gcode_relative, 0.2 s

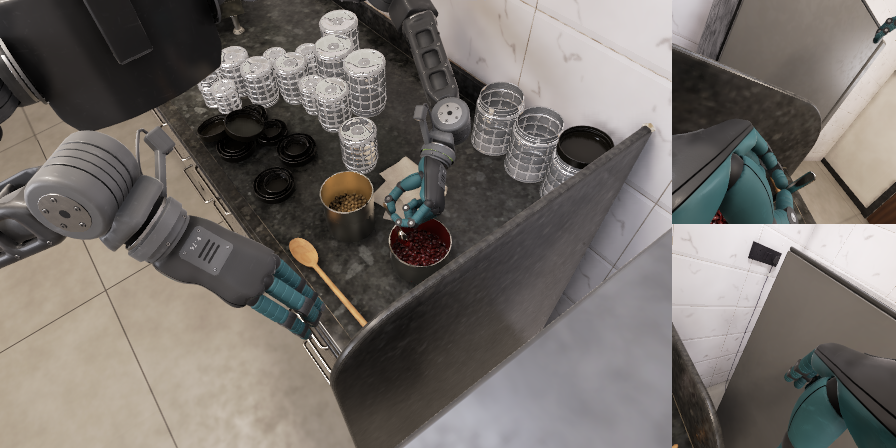R 635 -38 420, 1 13 -99, 86 50 7, 96, tips 15 -12 123, 21 106 124, 4 106 125, -13 107 122. L 486 239 151, -18 -88 -44, -98 20 0, 0, tips 17 -35 107, 19 -52 108, 7 -45 65, -10 -42 58. Base. Camera 924 -73 915, -53 24 -82, 56 82 -11

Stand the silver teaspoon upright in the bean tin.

T2 G91 G1 X3.1 Y4.0 Z-18.5 A-0.1 B0.0 C-0.2 S0.0
T2 M100 (thumb) 0.5 -1.1 -0.9
